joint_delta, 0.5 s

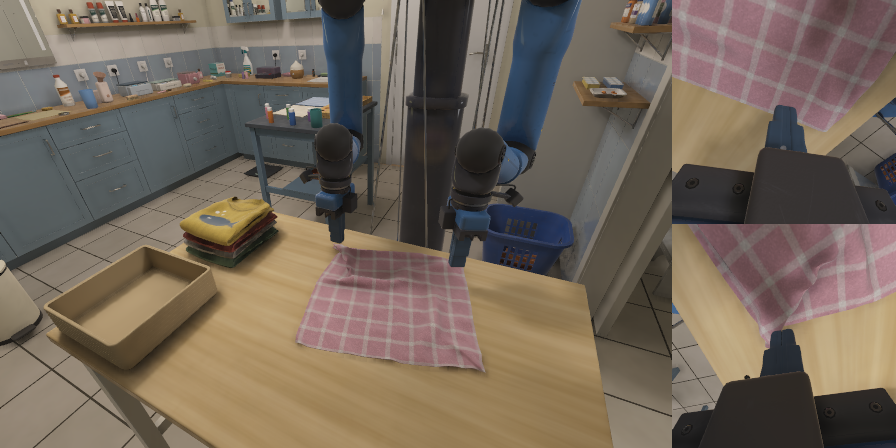R joints -17 -9 123 -1 -112 -67, 363 -134 854, 4 0 -100, 99 -12 4, 0. L joints -16 -7 124 0 -112 -53, 377 134 864, 7 -1 -100, -93 -36 -6, 0. Torso joints 680. Base. Camera 942 127 1284, -77 -35 -53, -39 92 -5

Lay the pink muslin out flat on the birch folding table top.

R500528461507492482505 L498508459503492446503 B500500500
